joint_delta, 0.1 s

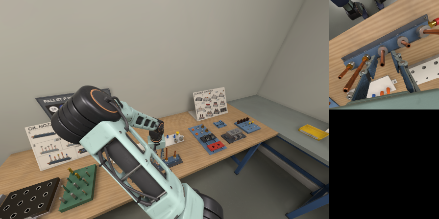R joints -48 44 -59 127 59 44 139, 409 -10 88, 1 0 -100, 20 98 0, 44. Torso joints 405. Base. Camera 2 102 741, 77 -31 -55, -37 -93 0

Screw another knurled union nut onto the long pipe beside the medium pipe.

R552487516438433523370500 B500500500
